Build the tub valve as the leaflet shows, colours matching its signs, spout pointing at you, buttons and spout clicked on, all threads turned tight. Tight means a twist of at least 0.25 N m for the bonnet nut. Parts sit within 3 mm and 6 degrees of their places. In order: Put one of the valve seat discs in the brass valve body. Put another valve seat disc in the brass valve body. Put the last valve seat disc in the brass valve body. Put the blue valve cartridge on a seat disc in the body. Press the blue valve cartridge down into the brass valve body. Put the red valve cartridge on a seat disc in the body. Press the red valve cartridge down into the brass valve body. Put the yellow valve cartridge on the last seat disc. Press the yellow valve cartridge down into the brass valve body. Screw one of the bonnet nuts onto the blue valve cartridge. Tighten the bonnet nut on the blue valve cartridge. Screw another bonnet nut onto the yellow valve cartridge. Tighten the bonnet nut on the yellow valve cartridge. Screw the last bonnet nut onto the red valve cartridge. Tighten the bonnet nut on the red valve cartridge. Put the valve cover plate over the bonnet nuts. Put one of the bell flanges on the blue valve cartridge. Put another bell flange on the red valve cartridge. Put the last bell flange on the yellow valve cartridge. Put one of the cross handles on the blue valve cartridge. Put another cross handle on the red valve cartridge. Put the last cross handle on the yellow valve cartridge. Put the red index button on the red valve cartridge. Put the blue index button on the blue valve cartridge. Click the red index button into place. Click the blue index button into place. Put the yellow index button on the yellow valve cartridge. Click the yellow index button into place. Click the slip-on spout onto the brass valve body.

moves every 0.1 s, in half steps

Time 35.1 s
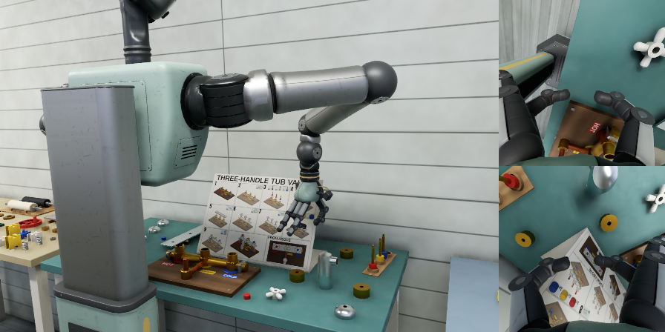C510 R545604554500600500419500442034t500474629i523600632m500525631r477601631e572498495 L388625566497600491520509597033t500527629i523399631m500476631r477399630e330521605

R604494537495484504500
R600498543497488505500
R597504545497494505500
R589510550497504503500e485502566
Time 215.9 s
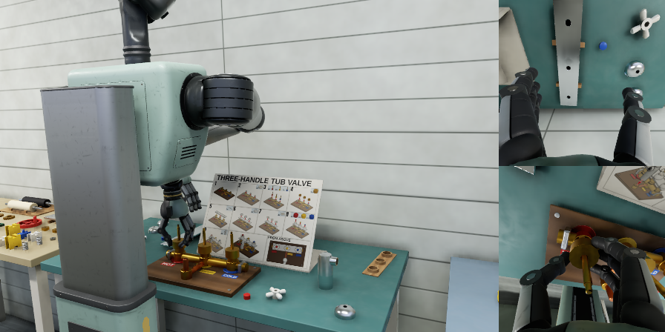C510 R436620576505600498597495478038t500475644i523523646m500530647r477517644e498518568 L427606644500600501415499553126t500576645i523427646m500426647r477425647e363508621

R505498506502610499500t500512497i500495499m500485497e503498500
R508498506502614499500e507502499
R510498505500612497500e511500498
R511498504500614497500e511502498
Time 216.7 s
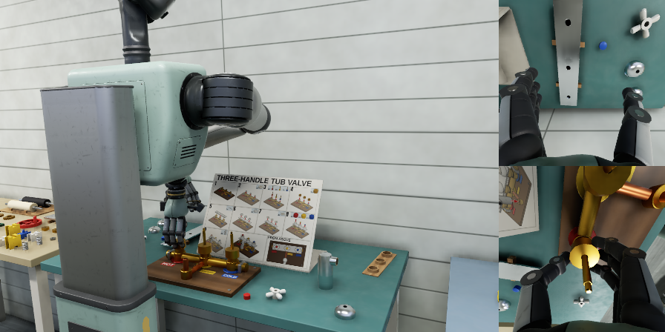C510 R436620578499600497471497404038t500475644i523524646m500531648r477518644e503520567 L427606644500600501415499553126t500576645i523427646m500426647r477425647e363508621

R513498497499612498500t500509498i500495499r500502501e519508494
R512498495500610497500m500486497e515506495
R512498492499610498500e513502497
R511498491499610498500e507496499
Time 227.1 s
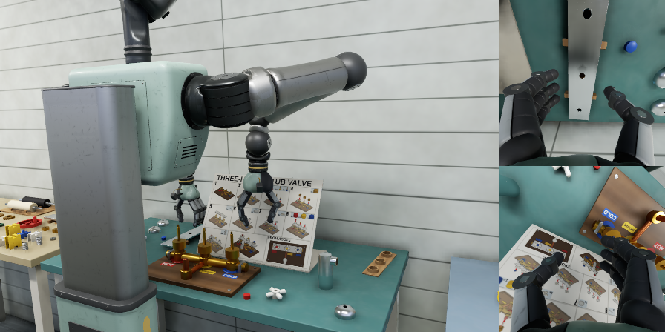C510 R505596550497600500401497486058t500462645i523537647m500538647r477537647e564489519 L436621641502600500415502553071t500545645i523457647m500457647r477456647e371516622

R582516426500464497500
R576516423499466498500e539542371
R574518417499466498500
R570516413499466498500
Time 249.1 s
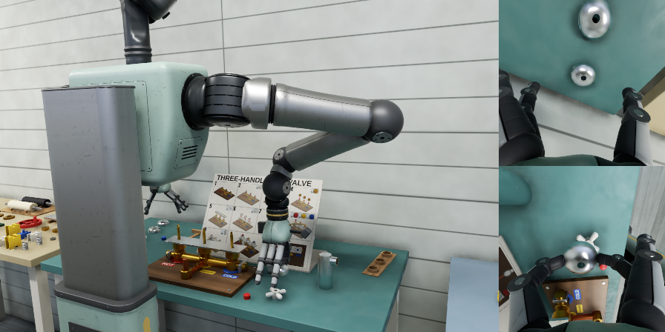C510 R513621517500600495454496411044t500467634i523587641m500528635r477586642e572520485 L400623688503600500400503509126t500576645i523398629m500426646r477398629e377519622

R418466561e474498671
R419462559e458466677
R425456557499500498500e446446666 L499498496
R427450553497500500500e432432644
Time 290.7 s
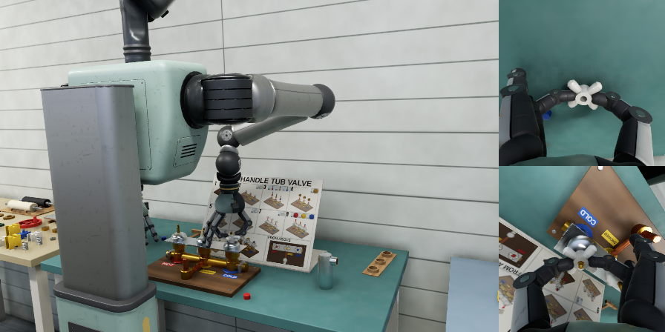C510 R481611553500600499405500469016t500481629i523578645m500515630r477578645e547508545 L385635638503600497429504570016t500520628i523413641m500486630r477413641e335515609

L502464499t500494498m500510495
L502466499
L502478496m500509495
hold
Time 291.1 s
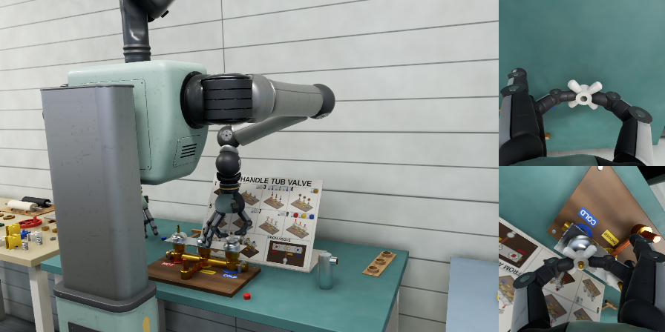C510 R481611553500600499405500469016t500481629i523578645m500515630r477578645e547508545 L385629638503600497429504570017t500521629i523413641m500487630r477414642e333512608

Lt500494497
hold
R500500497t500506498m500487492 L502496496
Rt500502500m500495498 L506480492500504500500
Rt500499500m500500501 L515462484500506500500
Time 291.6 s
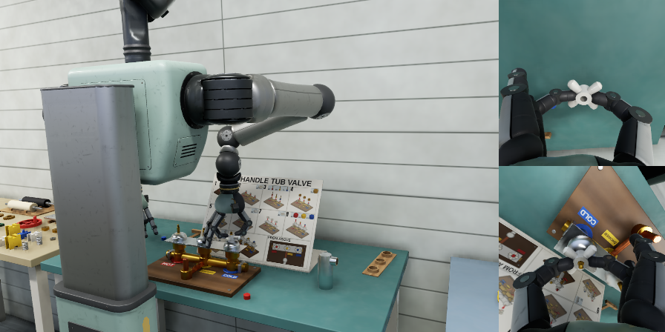C510 R481611553500600499405500469017t500480629i523578645m500515630r477578645e547509545 L386628638503600497430504571017t500521629i523413641m500486630r477414642e332512608

Rm500501500 L526452469500510500500
Rt500499499 L539448456500514500500
Rm500501499 L552444444501516502500e512476511
R502496499t500497500i500503499m500504500r500503499 L561442436501516502500
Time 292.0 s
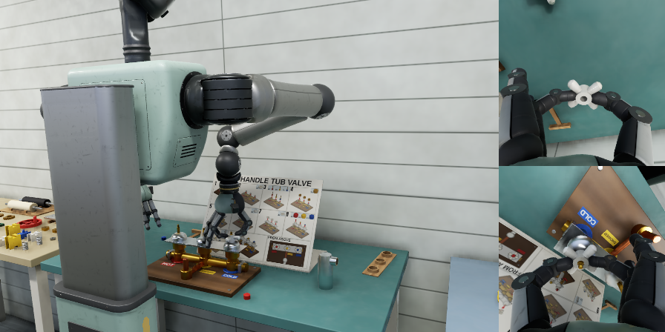C510 R481611553500600499405500469020t500479629i523578645m500517630r477578645e547509545 L394617630503600498437504577017t500521629i523413641m500486630r477414642e332508608

R503478497t500493500i500510495m500508500r500510495 L564444431500518500500
R503458495500498500500t500491500i500514493m500510500r500514492 L564448431500518500500
R514446488500486500500t500494500i500514492m500507500r500514492e515452484 L563450429500518500500
R530446482500474500500t500497500i500512492r500513491 L565452428500518500500
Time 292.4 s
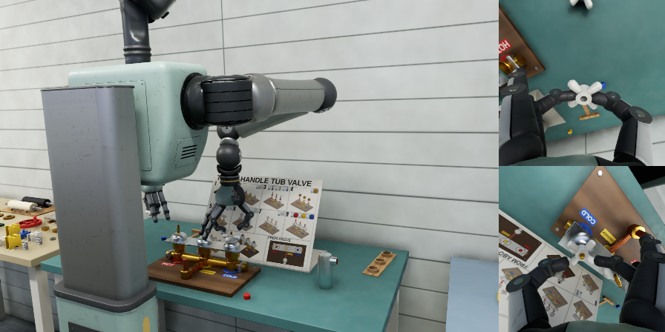C510 R483603552500600499406500465036t500472629i523591638m500526630r477590638e548502543 L408606615502600498448503585017t500521629i523413641m500486630r477414642e339504612

R550464472500466500500i500511492r500510492 L566454427498518501500e573476532
R565486465502462499500m500501501r500508494 L569456427498518501500
R571502462502462499500i500505496 L569462427500516500500
R572510461500462500500i500502498r500503498 L569470424500516500500e605462526
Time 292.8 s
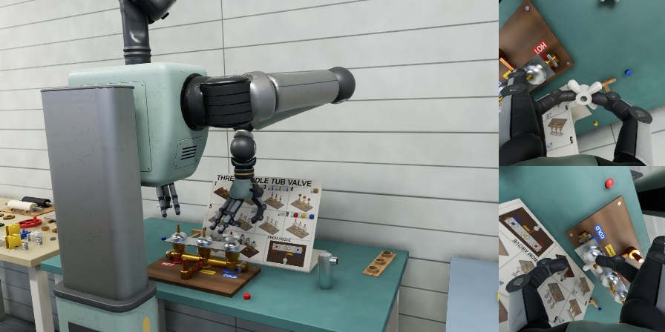C510 R496599546501600499419500441039t500471628i523602630m500527631r477602630e559498530 L423597600502600498459502591017t500521629i523413641m500486630r477414642e356500619

R568514462500464500500 L559490433500516500500e604470519
R569516461502462499500 L549506444500514500500e588492513
R566518464502462499500i500502498 L531524463498510501500
R565518468502462499500i500503497 L516530481500508500500
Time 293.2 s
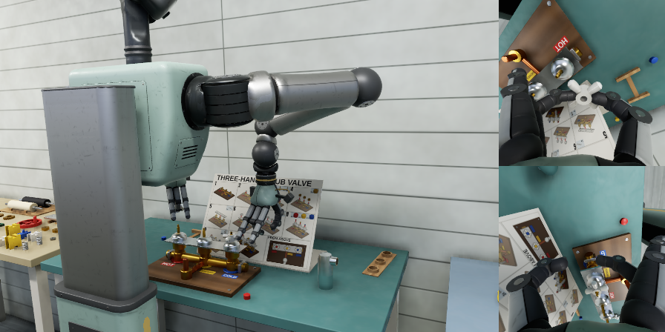C510 R511603538500600500439500421039t500471629i523600631m500527631r477603629e569500509 L434598589500600498469502595017t500521629i523413641m500486630r477414642e375497623

R551518474502470499500e520506425 L502522493
R537514479502476499500
R519506489500486497500 L497500500
R506500495
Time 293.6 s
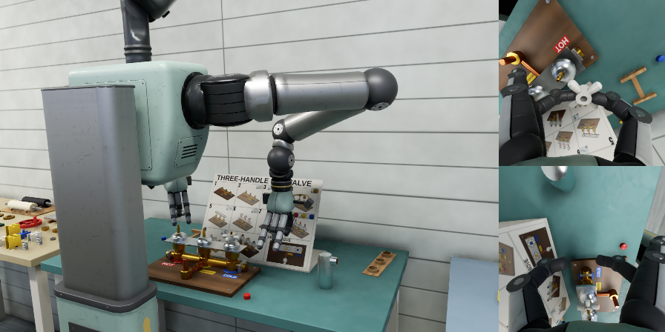C510 R520606534501600500454501411039t500471629i523600631m500527631r477603629e572502496 L434601588501600499471502596017t500521629i523413641m500486630r477414642e377499623

hold
R497498500500500500500
hold
hold
hold
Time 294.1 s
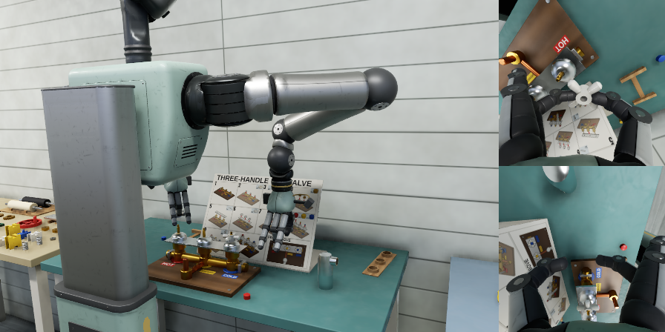C510 R520606534501600500454501411039t500471629i523600631m500527631r477603629e572502496 L435601588501600498471502596017t500521629i523413641m500486630r477414642e377499623

hold
R497498500 L497498500
R496498501 L496500501
hold
hold
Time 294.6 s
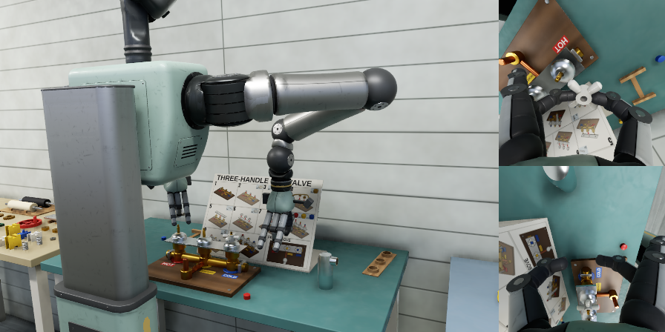C510 R520606534501600500454501411039t500471629i523600631m500527631r477603629e572502497 L434601588501600498471502596017t500521629i523413641m500486630r477414642e376499623

hold
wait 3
L500500479
L503502461
L506502452
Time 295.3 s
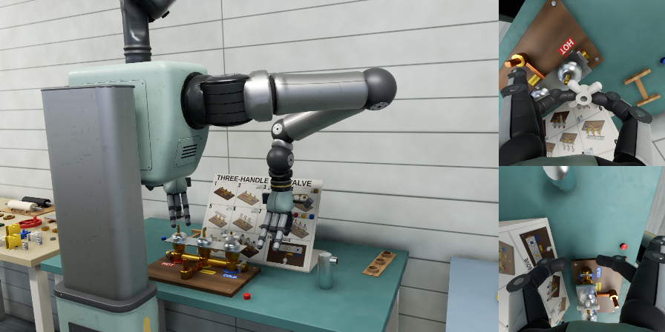C510 R519606534501600500454501411039t500471629i523600631m500527631r477603629e572502497 L435601583501600499471502596017t500521629i523413641m500486630r477414642e379500623

L506504455
L503506463
L500508476
L499508490
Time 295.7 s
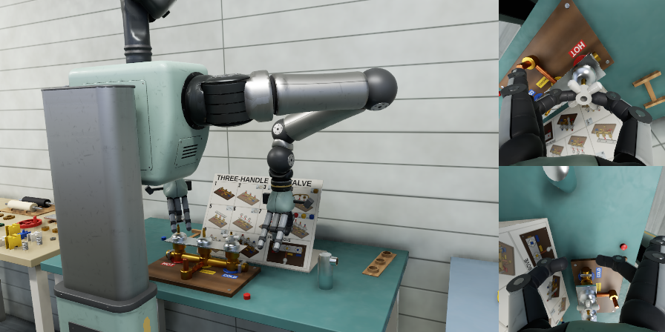C510 R520606534501600500454501411039t500471629i523600631m500527631r477603629e572502497 L436603577501600499471501596017t500521629i523413641m500486630r477414642e386502623

L497506497
L499508498
L499512498
L499514498
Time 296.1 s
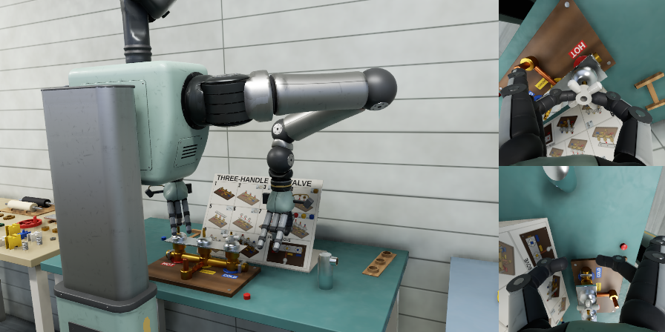C510 R520606534501600500454501411039t500471629i523600631m500527631r477603629e572502497 L436605577501600499471501596017t500521629i523413641m500486630r477414642e387504623

L497514500
L496516498
L496518498
L497516500
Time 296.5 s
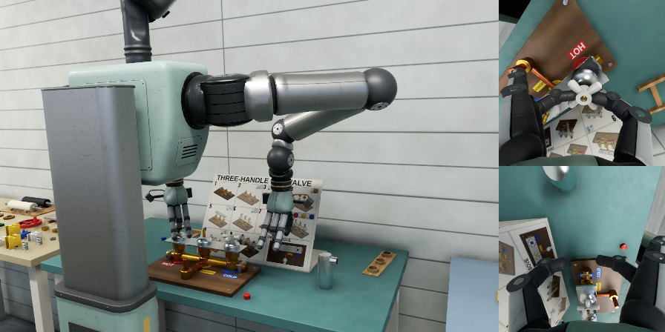C510 R520606534501600500454501411039t500471629i523600631m500527631r477603629e572502497 L436609577501600499471502596017t500521628i523413641m500486630r477414642e387507623

L497512500
L499508498
L497504497
hold
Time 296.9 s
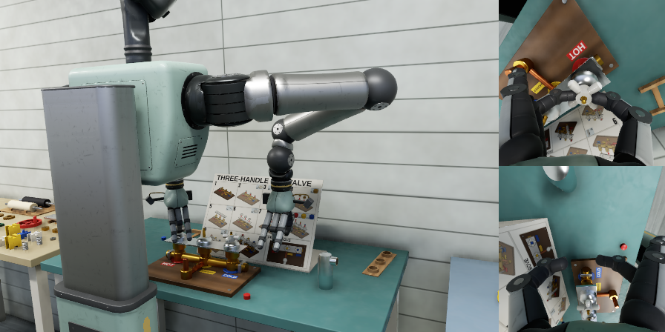C510 R520606534501600500454501411039t500471629i523600631m500527631r477603629e572502497 L436611577501600499471502596017t500521628i523413641m500486630r477414642e387509623

hold
Lt500495498m500508496
Lt500498500m500503499
Lt500501500m500500501
Lm500499500
Lt500501499
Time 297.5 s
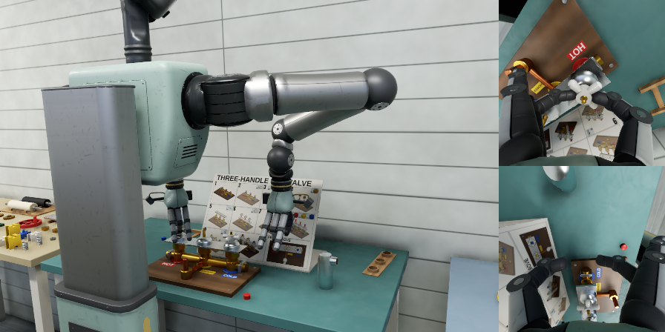C510 R520606534501600500454501411039t500471629i523600631m500527631r477603629e572502497 L436611577501600499471502596020t500523629i523413641m500485631r477414642e387509623

Lt500501499m500499499
Lt500503499m500497499
Lt500507500i500495497m500491499r500495496
Lt500509500i500492494m500488500r500491494
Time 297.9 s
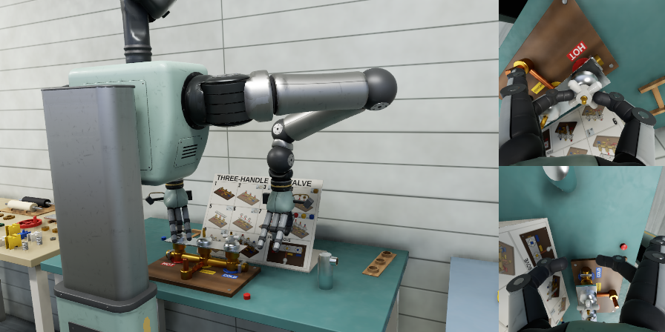C510 R520606534501600500454501411039t500471629i523600631m500527631r477603629e572502497 L436611577501600499471502596029t500526628i523411640m500480630r477412640e387509623

Lt500506500i500489492m500491500r500487491
Lt500501500i500490492r500490492
Li500492493m500499500
Lt500498501r500496497
Lt500499501i500496496r500497498
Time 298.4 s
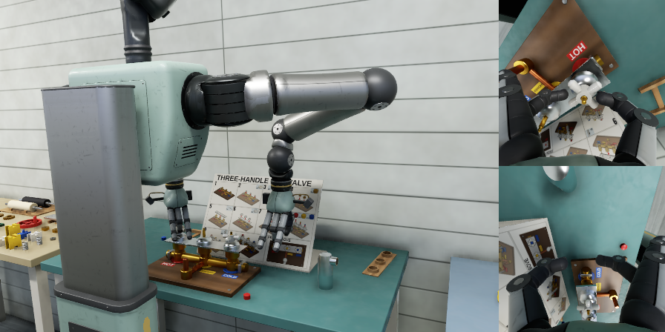C510 R520606534501600500454501411039t500471629i523600631m500527631r477603629e572502497 L436611577501600499471502596038t500529628i523402633m500473630r477404635e387509623

L499496498i500496496
L499480498r500496496
Re498500504 L494462500r500496496e493466501
L472460508500498500500e464464502
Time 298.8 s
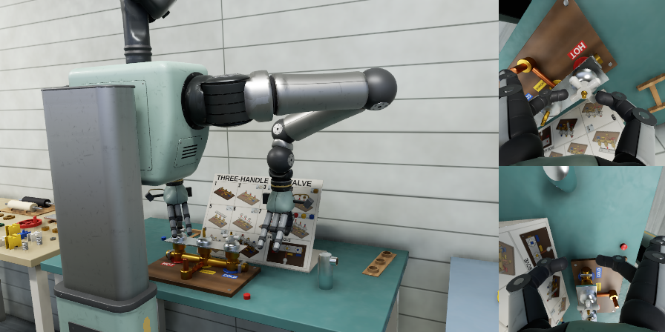C510 R520606534501600500454501411039t500471629i523600631m500527631r477603629e572502497 L436607577501600499471502596038t500529629i523402633m500473630r477400631e386505623

L447468515498496501500i500496496e428472502
L422490523497494500500e395492495
L406512529499492498500e375506487
L400522531500492500500
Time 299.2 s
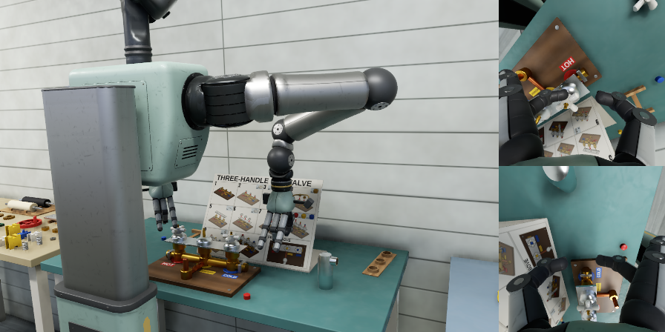C510 R520606534501600500454501411039t500471629i523600631m500527631r477603629e572501497 L421604581501600497467503594038t500529629i523402633m500473630r477398629e365503622

L401524530500492500500i500496496
L404530530500492500500
R500500497 L404532530500492500500
L404534530500492500500e371526419
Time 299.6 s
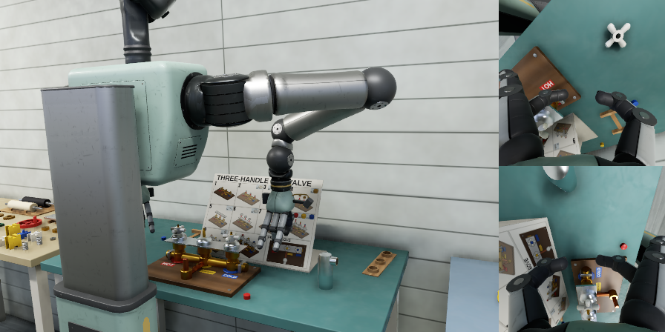C510 R519606534501600500454501411039t500471629i523600631m500527631r477603629e572501497 L399611588502600496461504592038t500529629i523403634m500473630r477398629e335507610

L406536529500492500500
L416536525501492502500i500496496
L432538522501494502500
L453536517500496500500
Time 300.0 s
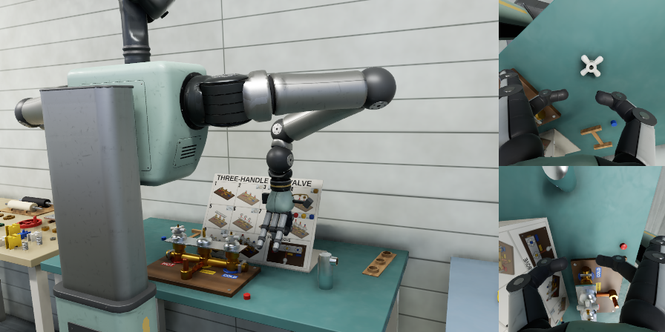C510 R519606534501600500454501411039t500471629i523600631m500527631r477603629e572501497 L381619593502600496456504590038t500529629i523403634m500473630r477398629e316510593

L472532508
L487518503i500496497
L496504498501498502500
hold
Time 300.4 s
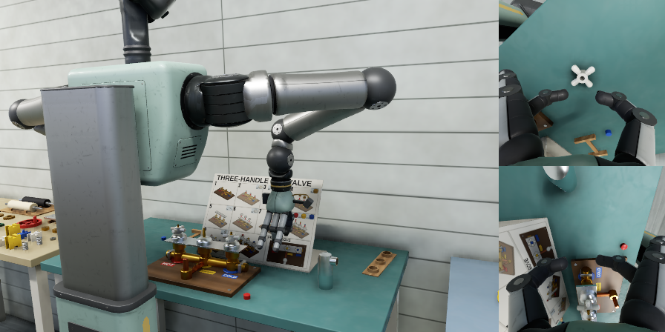C510 R519606534501600500454501411039t500471629i523600631m500527631r477603629e572501497 L377624595502600496455504589038t500529629i523402633m500473630r477398629e314511591

Li500496496
hold
Li500496497
Li500498498
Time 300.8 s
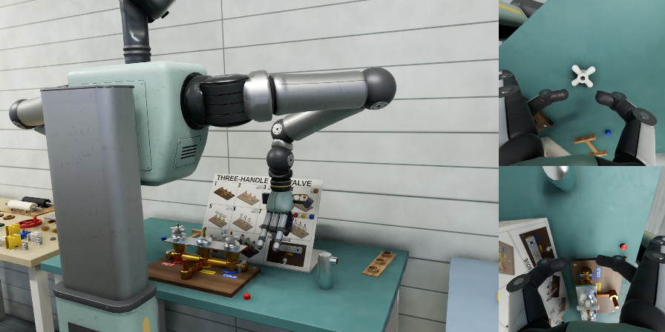C510 R519606534501600500454501411039t500471629i523600631m500527631r477603629e572501497 L377624595501600496455504589038t500529629i523399631m500473630r477398629e314511591

Li500496497
hold
Li500499499
L502500499
L503500497i500499499
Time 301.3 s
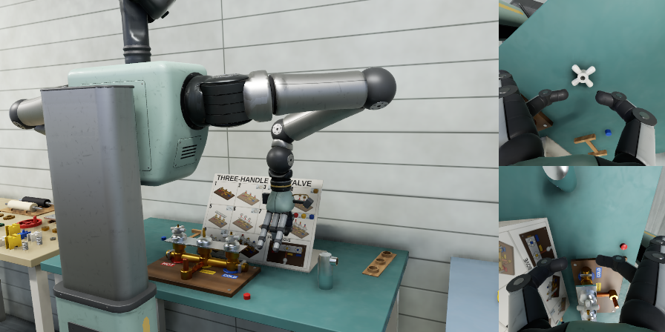C510 R519606534501600500454501411039t500471629i523600631m500527631r477603629e572501497 L378624595501600496455504589038t500529629i523399631m500473630r477398629e314511591

hold
hold
hold
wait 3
L497520497
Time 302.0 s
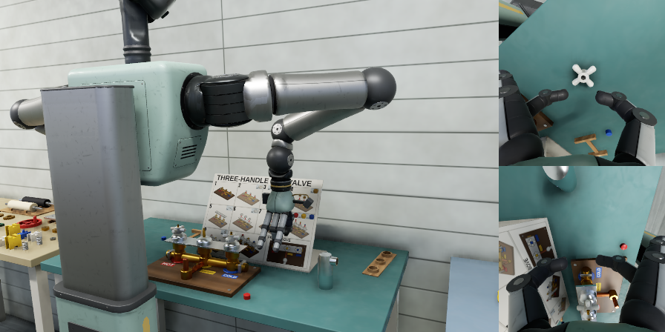C510 R519606534501600500454501411039t500471629i523600631m500527631r477603629e572501497 L378624595502600496455504589038t500529629i523399631m500473630r477398629e315511592

L496542495
L496552495502502499500
L496552495t500498500m500501500e509524508
L499542496t500495500m500505500
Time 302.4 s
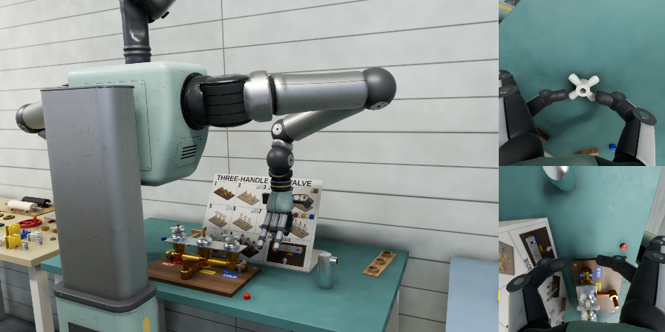C510 R519606534501600500454501411039t500471629i523600631m500527631r477603629e572501497 L377636594502600496456504590037t500528629i523399631m500474630r477398629e317515594

L497528497t500491500m500508500
L500514500t500489500m500511500
Lt500499499i500499499m500502499r500500501
Lt500496497i500501501m500509495r500503503
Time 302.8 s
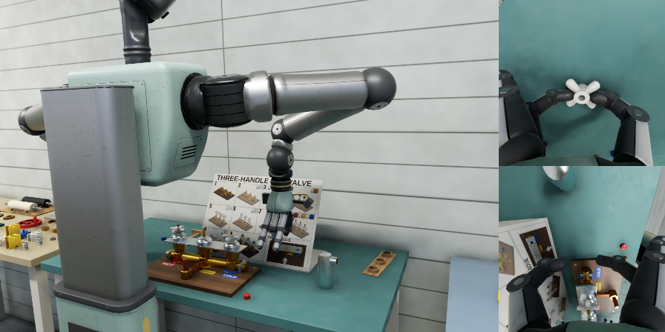C510 R519606534501600500454501411039t500471629i523600631m500527631r477603629e572501497 L377638594502600497456504590022t500521629i523399631m500481630r477398629e319517595

Lt500492495i500504503m500515491r500506505
Lt500487493i500506505m500520488r500506505
Li500507505m500517491r500506505
Lt500486494i500506505m500519490r500506505
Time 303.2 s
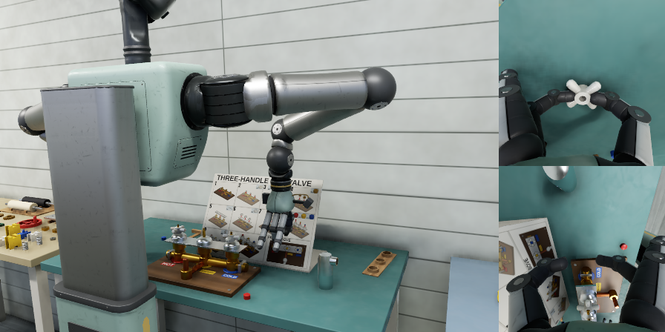C510 R519606534501600500454501411039t500471629i523600631m500527631r477603629e572501497 L377638594502600497456504590017t500519627i523406636m500485628r477404635e318517595

Li500507505m500520489r500507505
Lt500486493i500507504m500521488r500507505
Li500504503r500506504
Lt500488493i500504502m500520488r500505503
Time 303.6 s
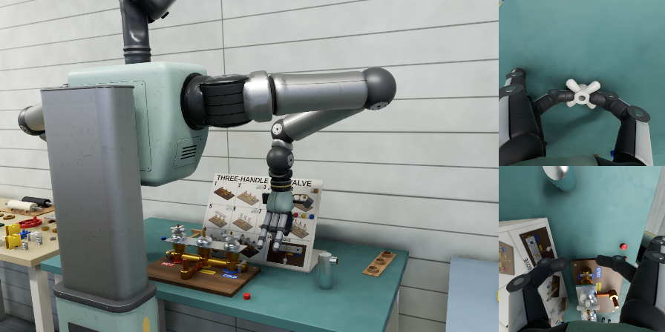C510 R519606534501600500454501411039t500471629i523600631m500527631r477603629e572501497 L377638594502600497456504590016t500518628i523412641m500484629r477412640e318517595

Lt500488494i500504502m500519489
L500492497t500489494i500501501m500518490r500503501
L500484497i500503501r500503501
L500476497t500490495i500502501m500517491r500504502
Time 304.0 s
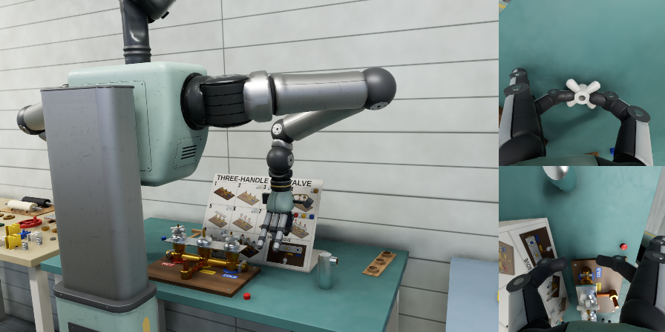C510 R519606534501600500454501411039t500471629i523600631m500527631r477603629e572501497 L377636594502600497456504590016t500518628i523415643m500484629r477417642e318516594

L500468497i500498499r500505502
L500464500r500505502
L500466500
L499480498
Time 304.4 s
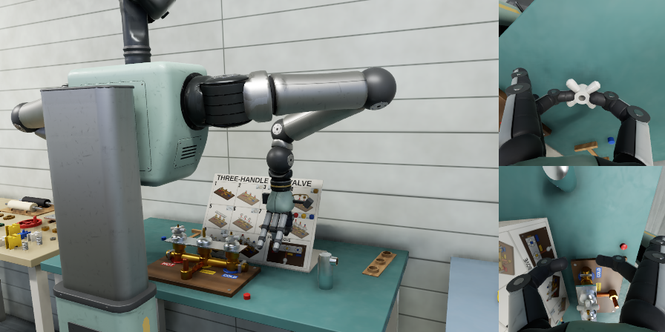C510 R519606534501600500454501411039t500471629i523600631m500527631r477603629e572501497 L377629594502600497456504590016t500518628i523414642m500484629r477422645e315514592

Lt500491495m500516491
hold
hold
L505480496
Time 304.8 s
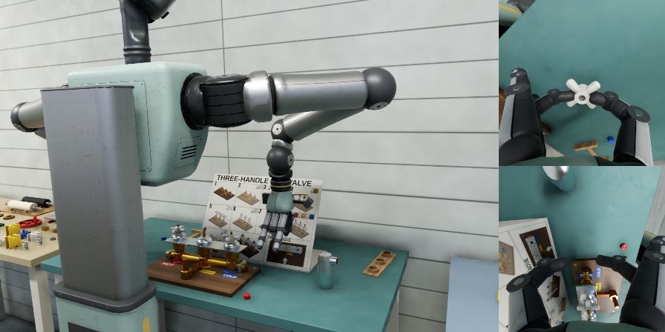C510 R519606534501600500454501411039t500471629i523600631m500527631r477603629e572501497 L377629594502600497456504589016t500518628i523413641m500484629r477422645e315514591

L512460492500502500500
L528446489
L544442486500504500500
L561440479
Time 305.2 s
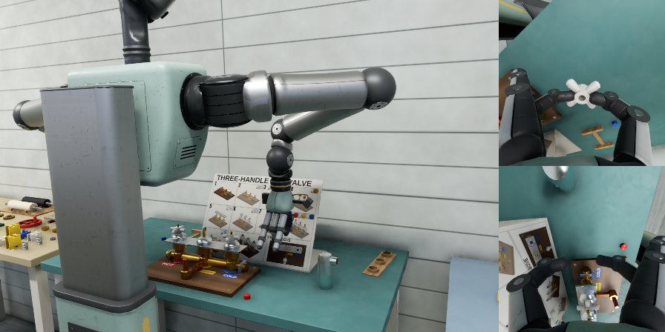C510 R519606534501600500454501411039t500471629i523600631m500527631r477603629e572501497 L385617592502600497457504590016t500518628i523413641m500484629r477422645e316512593

L576444474498504501500e569492570
L584450472498506501500e589490581
L589454471e608488581
L590458470500504500500e618490572
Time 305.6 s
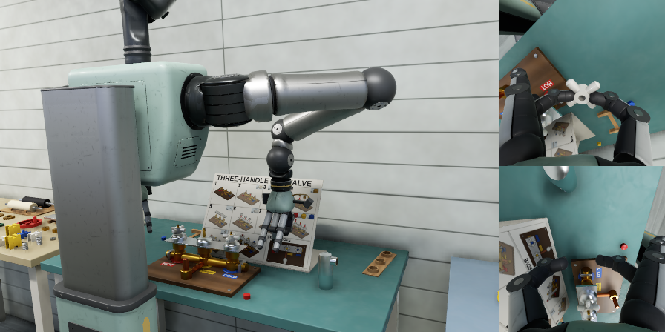C510 R519606534501600500454501411039t500471629i523600631m500527631r477603629e572501497 L403607587501600497460504592016t500518628i523413641m500484629r477422645e334510609

L593460467500504500500e631474569
L592466468500504500500
Re500502500 L594466468500504500500e642450541
L592470468499504498500e639442523
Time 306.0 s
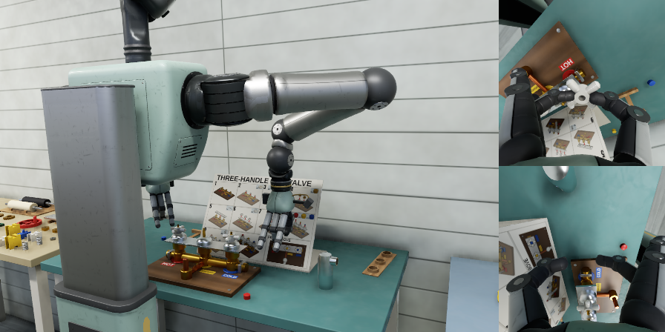C510 R519606534501600500454501411039t500471629i523600631m500527631r477603629e572501497 L424599581501600497463503593016t500518628i523413641m500484629r477422645e364504621

L593472470500506500500e630452512
L594474468500506500500
L596476470500504500500
L596484470499504498500
